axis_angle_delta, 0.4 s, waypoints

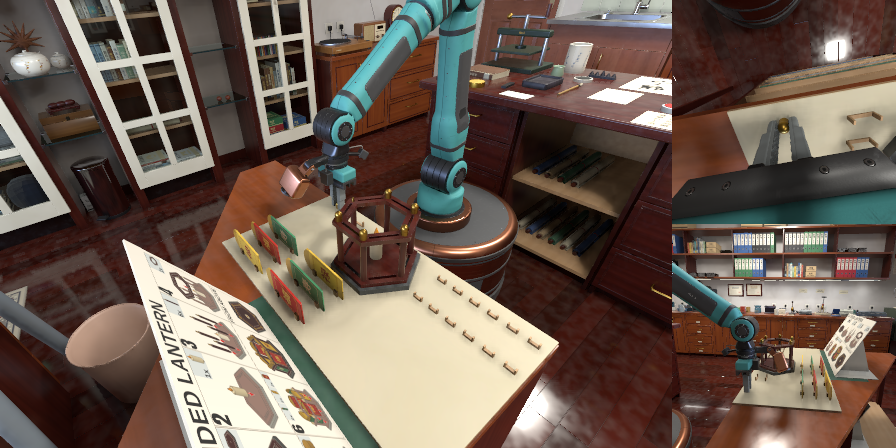R 586 -82 27, 0 0 -100, 17 99 0, 15. Base. Camera 1198 474 546, -59 -55 -58, -65 76 -5

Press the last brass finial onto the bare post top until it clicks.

position: 1.5 2.1 7.9; rotation: -0.32 -0.95 -0.02 0.1; gripper: 0.0
